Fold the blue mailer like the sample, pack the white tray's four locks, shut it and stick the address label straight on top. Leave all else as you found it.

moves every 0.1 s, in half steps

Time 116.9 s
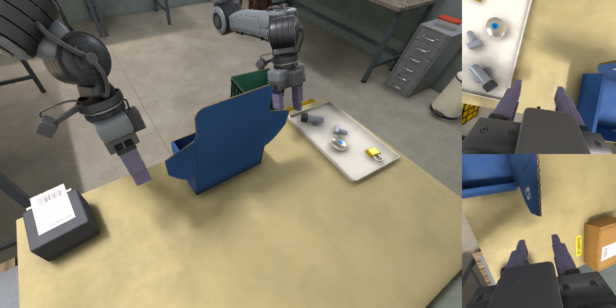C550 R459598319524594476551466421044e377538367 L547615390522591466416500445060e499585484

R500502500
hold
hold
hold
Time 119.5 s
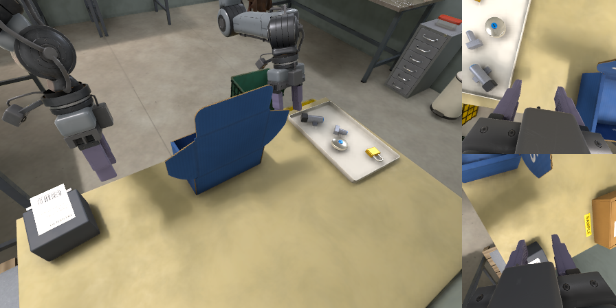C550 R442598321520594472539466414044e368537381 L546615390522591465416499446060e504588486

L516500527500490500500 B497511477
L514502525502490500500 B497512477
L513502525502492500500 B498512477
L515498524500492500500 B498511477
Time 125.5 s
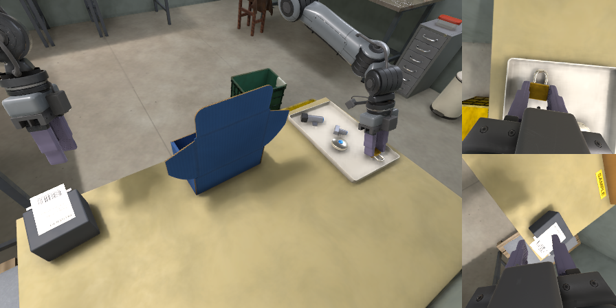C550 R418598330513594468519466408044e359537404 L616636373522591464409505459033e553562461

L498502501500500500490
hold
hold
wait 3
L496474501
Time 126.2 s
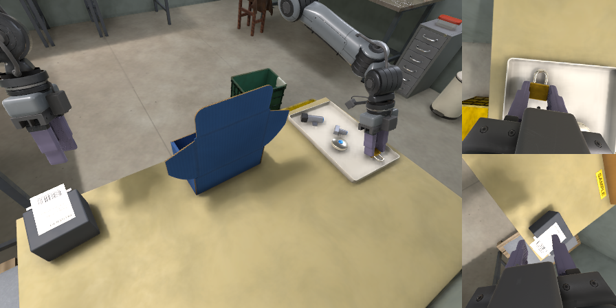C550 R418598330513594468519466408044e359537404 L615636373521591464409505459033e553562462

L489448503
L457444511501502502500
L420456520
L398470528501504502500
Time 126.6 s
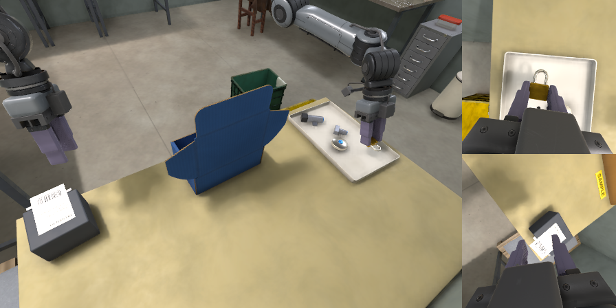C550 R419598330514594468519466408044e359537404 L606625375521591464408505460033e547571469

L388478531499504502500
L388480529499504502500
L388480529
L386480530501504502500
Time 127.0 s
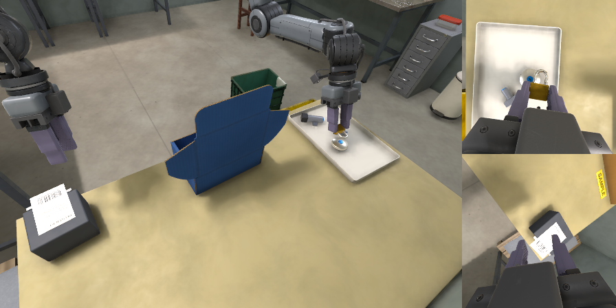C550 R418598330513594469519466408044e359537404 L581621382519591463407504462033e530584477

L385480528501504504500
L387480527501504504500
L386480524
L388484510501504502500
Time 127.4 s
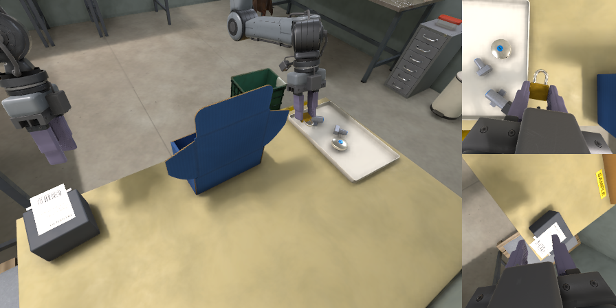C550 R418598330513594469519466408044e359537404 L556616389516591463406503465033e511590482

L391488493
L397490468499504502500
L401494448
L405496434499502502500
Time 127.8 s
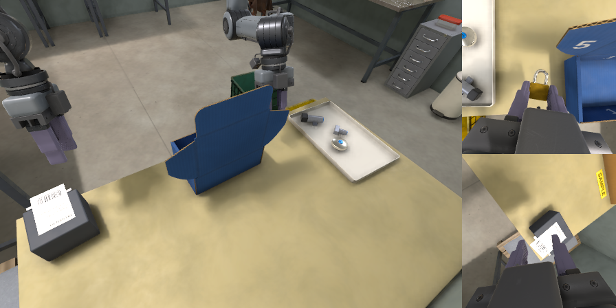C550 R418598330513594469519466408044e359537404 L533614383515592463406502467033e509591484

L407498427501502502500
L406498424501504502500
L404498424
L407498426
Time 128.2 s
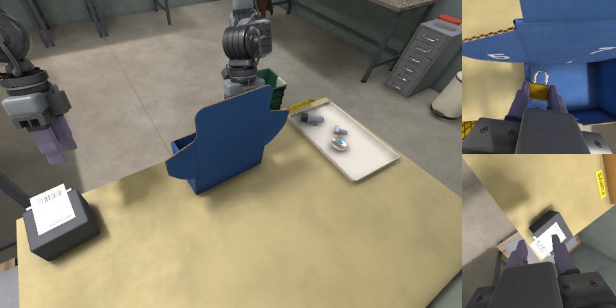C550 R418598330513594468519466408044e359537404 L512614367513592463405501468033e514586471

L407500427499502502500e500462423
L409502427499504502500e492458423
L417510433
L443546456
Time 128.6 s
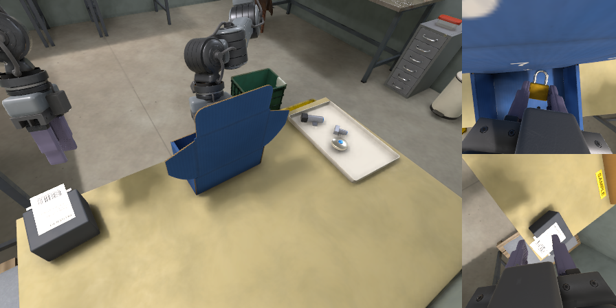C550 R418598330513594468519466408044e359537404 L493615351512592463405501470033e513577455

L471580481
L494588495
L499574498
L499550498
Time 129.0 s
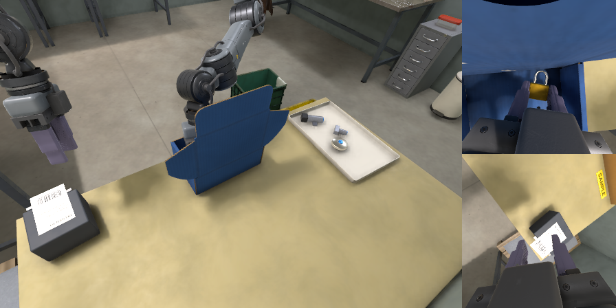C550 R418598330513594468519466408044e359537404 L489633349512592463405500470033e514575452

L500528500498500501513
L500512500
hold
L500500500
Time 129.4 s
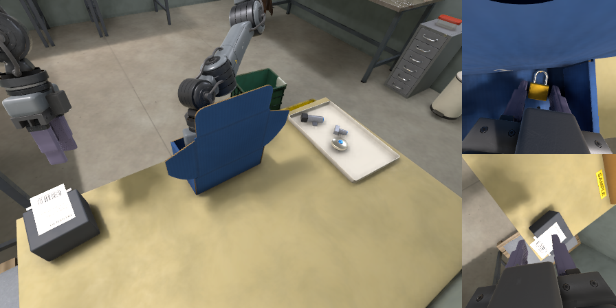C550 R418598330513594468519466408044e359537404 L489636349512592462405500470046e514575452

hold
hold
L500482500
L500456500
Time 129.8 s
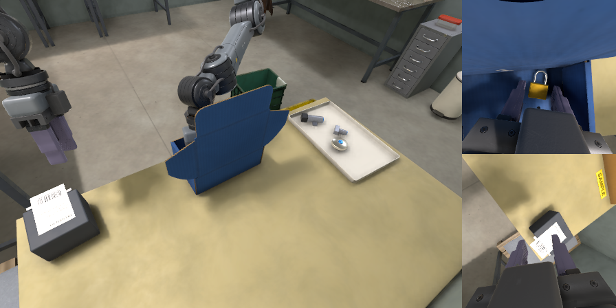C550 R418598330513594468519466408044e359537404 L489633349512592462405500470046e515575453

L500424500
L506404505502500499505
L532422524502498501500
L559456545504498501512
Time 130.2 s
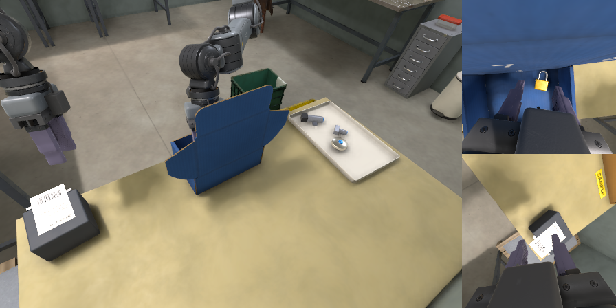C550 R418598329513594468519466408044e359537404 L494616352511592463405499469057e513577455

L582486563504496501500
L594498570505494503507
L599502573505494503500
L596502571504494501507
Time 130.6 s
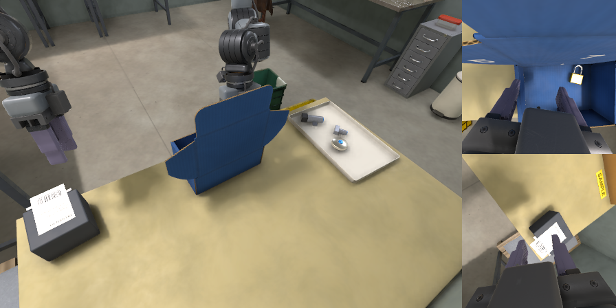C550 R418598330513594469519466408044e359537404 L514615367511593466406499466071e512585469

L596502571506494500500
L596502571507494502507e469516530
L595502568505494503500e468510518
L597504559504494501504
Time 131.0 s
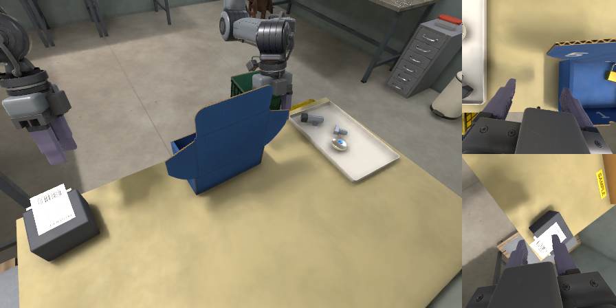C550 R418598330513594469519466408044e359537404 L535615383511595470408499462083e505589476

L601504545506494500500
L607506529507494502500
L609508507507494502500
L610510492507492502500
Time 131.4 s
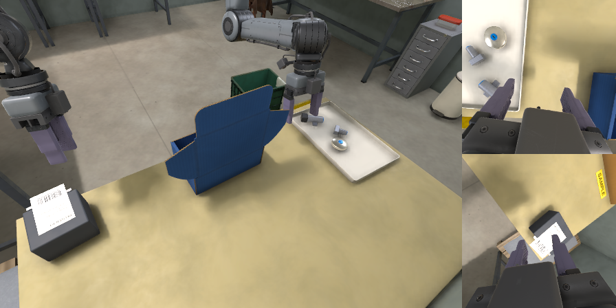C550 R418598330513594468519466408044e359537404 L559617387510596475409499458083e509587472

L614512483507490502500
L616512478506490500500
L616512476506492500500
L606512479505492503500
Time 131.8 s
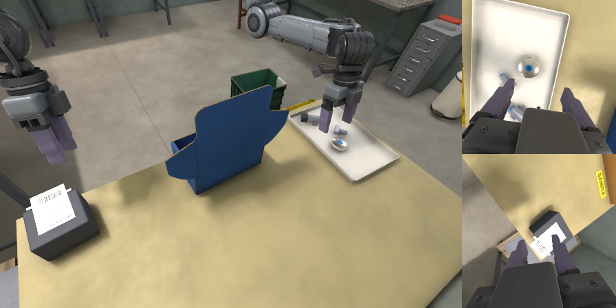C550 R418598330513594468519466408044e359537404 L584620383510598481413500451083e529579465

L565506487502494501500
L522502496
hold
hold
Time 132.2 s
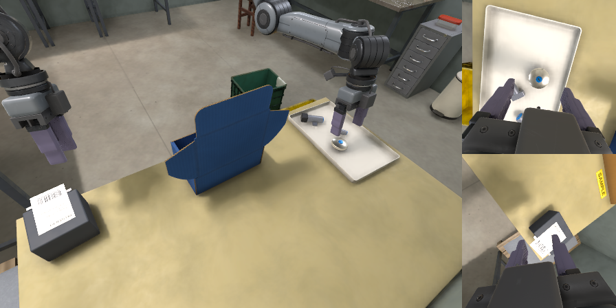C550 R418598330513594468519466408044e359537404 L590621382510598482413500450083e536575463

L502538493499500498487
L502576491
L499582498
L500562500
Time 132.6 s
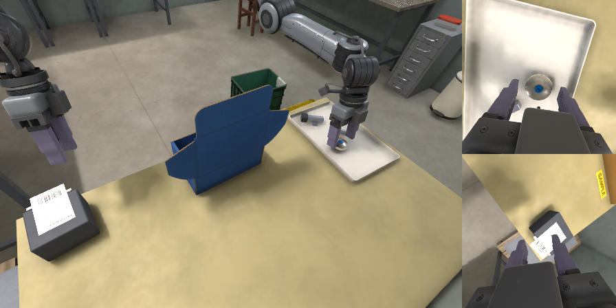C550 R418598330513594469519466408044e359537404 L590635381511598482413500450070e539574465

L502534499
hold
hold
L498500501500500500460
L498500501500500500460
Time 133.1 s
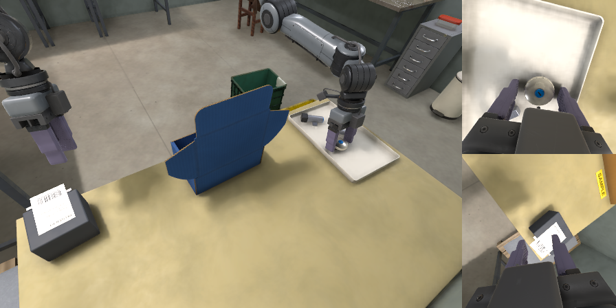C550 R418598330513594468519466408044e359537404 L590637381511598482413500450070e540574466

L500500500500500500460
hold
L500500500500500500460
L500500500500500500460
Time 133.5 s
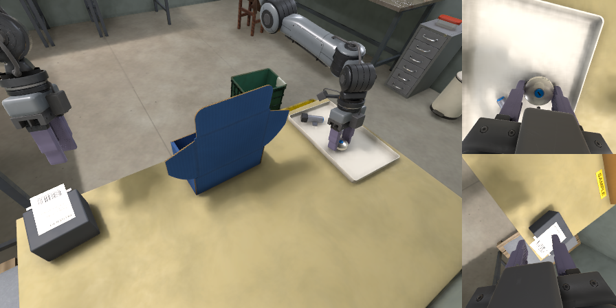C550 R418598330513594468519466408044e359537404 L590638381511598482413500450048e540574466

L500500500500500500490
L500500500500500500490
L500500500500500500490
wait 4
L498472499
L490444501
L463440509
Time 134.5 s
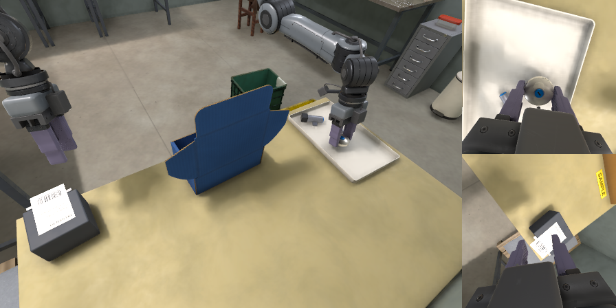C550 R418598330513594468519466408044e359537404 L589631381511598482413500450048e538575466

L430450519
L406462526501498502500
L398468528
L396470529502498499500
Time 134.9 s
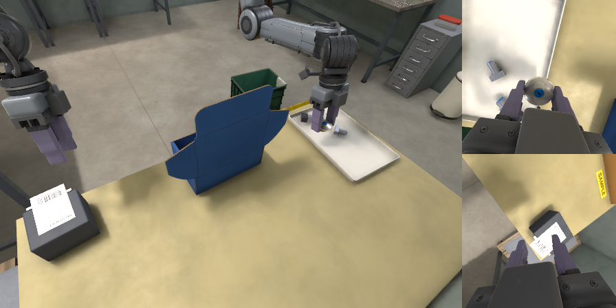C550 R418598330513594469519466408044e359537404 L571622386511598481414500449048e521584469

L394472530502498499500e415524517
L394474523
L395478513501498502500
L394482496
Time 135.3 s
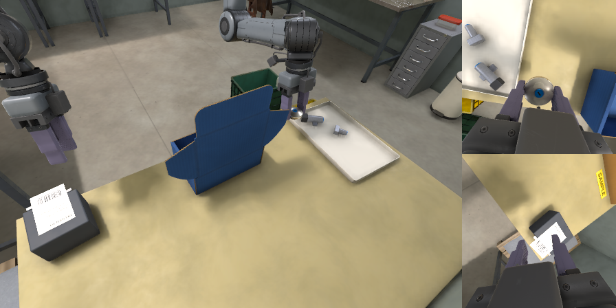C550 R418598330513594469519466408044e359537404 L548616391511598482415500448048e504588474

L394488481
L396494466
L397498456500498500500
L398500451
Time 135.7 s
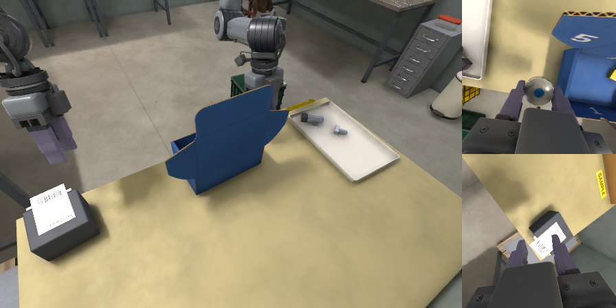C550 R418598330513594468519466408044e359537404 L524615385512598483415501447048e501588474

L398502453
L403506456
L413516459
L444552475
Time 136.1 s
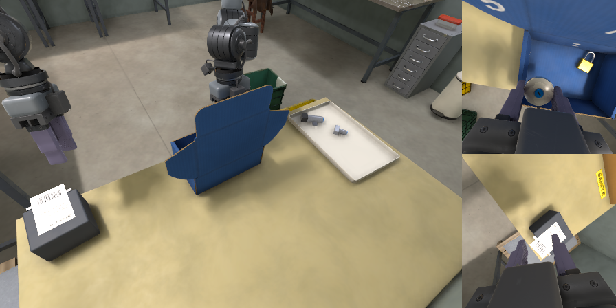C550 R418598330513594468519466408044e359537404 L503617375512598483415501447048e502586468

L478584488
L498588499
L502570501
L502546499
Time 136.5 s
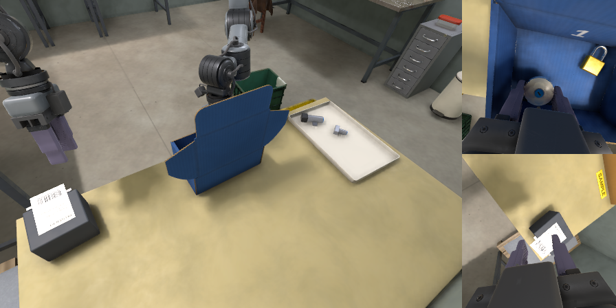C550 R418598330513594469519466408044e359538404 L500634373512598483415501447048e510586469

L502526499498500501513
L502510499
hold
L500500500
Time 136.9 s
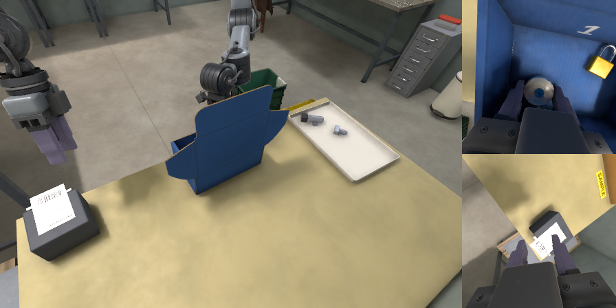C550 R418598330513594468519466408044e359537404 L500638373511598482415500447058e512586470

hold
hold
hold
hold
L500480500
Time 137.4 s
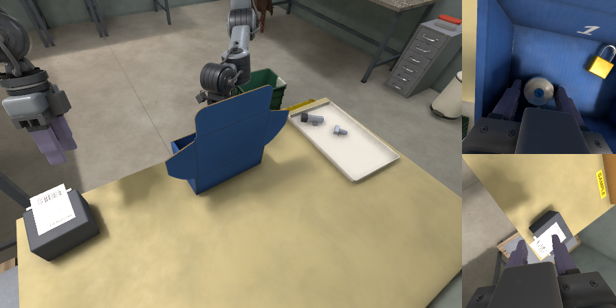C550 R418598330513594468519466408044e359537404 L500637373512598482415500447061e512586470

L500456500
L498426499
L504406501500498500500e450496486
L531420512502492501500e458498492
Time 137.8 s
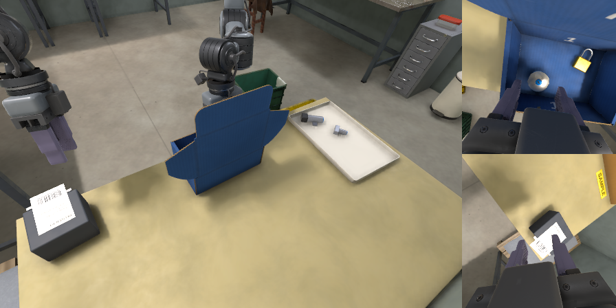C550 R418598330513594469519466408044e359538404 L501622374511598482416500446061e504586468

L561448523502486501500e479504508
L586476537502480499500e499508519
L601494543502476499503
L607500543500476500500
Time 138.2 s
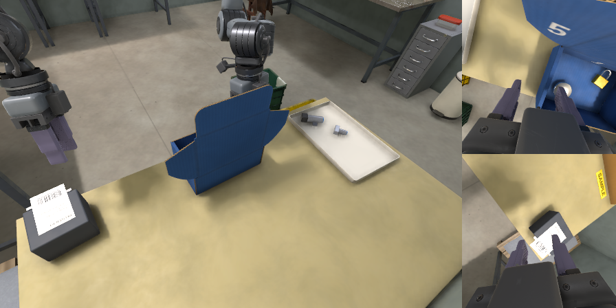C550 R418598330513594469519466408044e359538404 L518615381513598485424500435061e503587472

L607500543500476500504
L608502541502474501500
L609504536502474501500
L609504530500476500500
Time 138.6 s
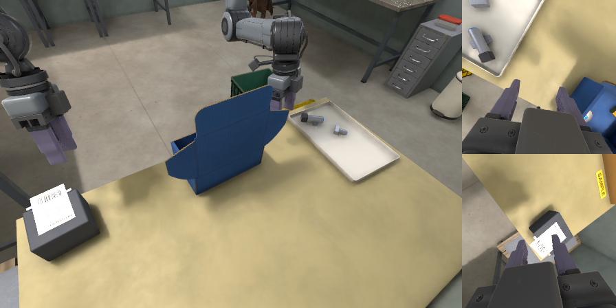C550 R418598330513594468519466408044e359538404 L545616390514598488440499420065e507588475

L610506526499476498500
L611510521501476498500
L613510514499476498500
L612510512500474500500
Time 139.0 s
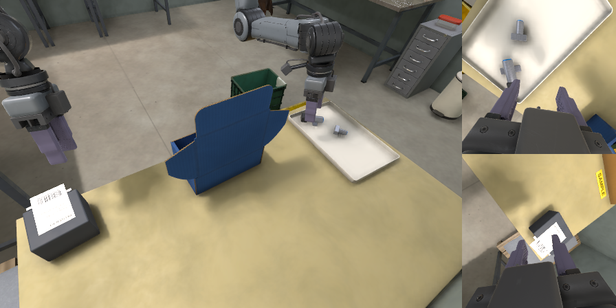C550 R418598330513594468519466408044e359538404 L570618395517598491456500410065e518587475

L612510512500474500500
L613512514499476498500
L605510515499478498500
L565506508499486498500
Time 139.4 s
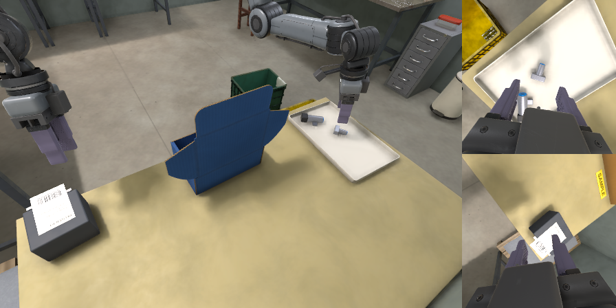C550 R418598330514594468519466408044e359538404 L594620398518598495472500404065e532582473

hold
hold
hold
L502518499501486502496
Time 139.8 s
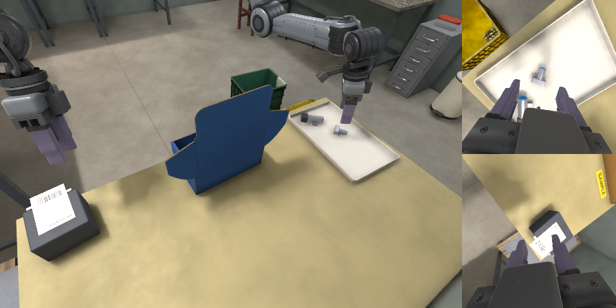C550 R418598330513594468519466408044e359538404 L594621398518598495474500403065e534581473

L506540498501474502494
L504556499501474502500
L502564501501478502500
L502554499500486500500e514494504
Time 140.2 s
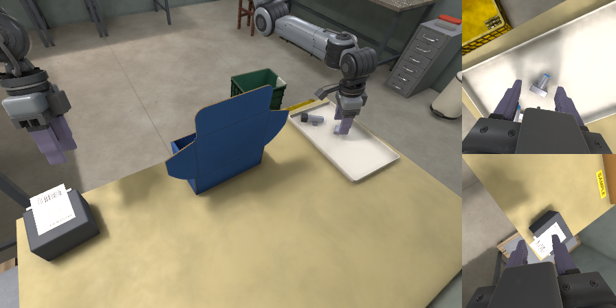C550 R418598330513594468519466408044e359538404 L595634398517598499493500400059e536580473

L500538500e511496503
L500520500
hold
hold
L499500498500500500460
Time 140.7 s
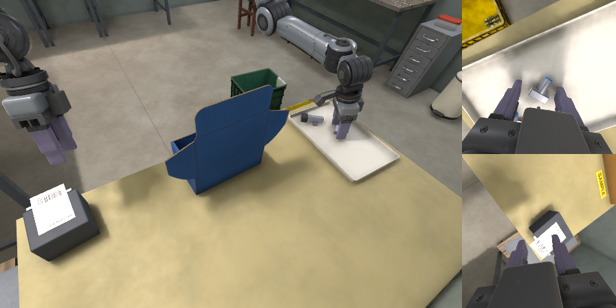C550 R418598330513594468519466408044e359538404 L595638398518598499494500400059e538579474

L500500500500500500460
L500500500500500500460
L500500500
hold
L500500500500500500460
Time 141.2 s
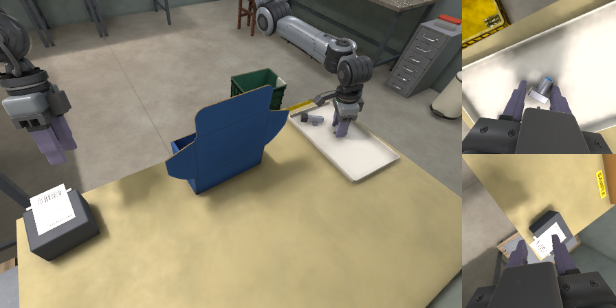C550 R418598330513594468519466408044e359538404 L595638397518598499494500400036e538579474

L500500500500500500464
hold
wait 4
L498472501
L491444498498502501500
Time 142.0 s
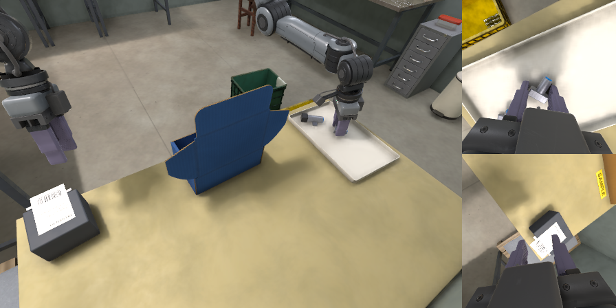C550 R418598330513594468519466408044e359538404 L595635398518598499494500400036e537580474

L461440497500514500500
L427452495502528501500
L402464494501536502500
L393470492501540502500
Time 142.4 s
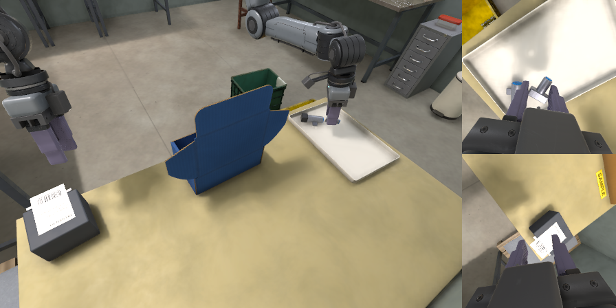C550 R418598330513594469519466408044e359538404 L584625397517598496479500402036e527584474

L391472493502540501500
L389472491501540502500
L388476490501542502500
L390478487501540502500e434506495
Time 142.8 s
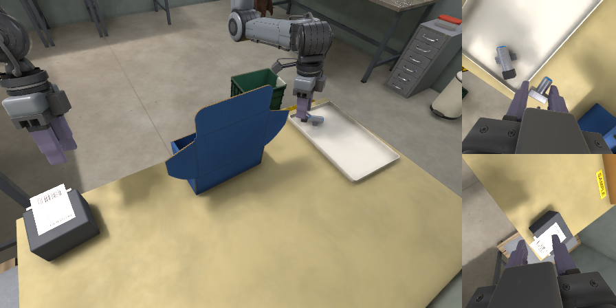C550 R418598330513594469519466408044e359538404 L556618395514599491447500415036e512588476

L393482478500534500500e443500492
L395486469500526500500
L397492462500518500500
L396498454500514500500
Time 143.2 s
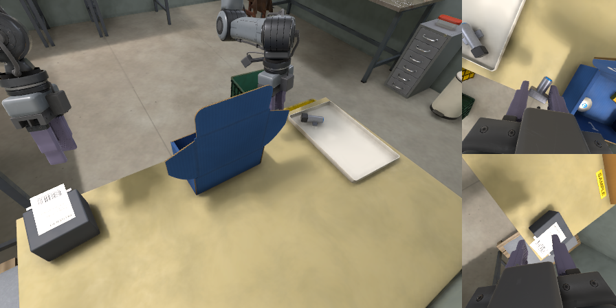C550 R418598330513594468519466408044e359537404 L533615388512599488430500428036e503588474

L399500449500514500500
L401500448501514502500
L399500449498512501500
L397500449498512501500
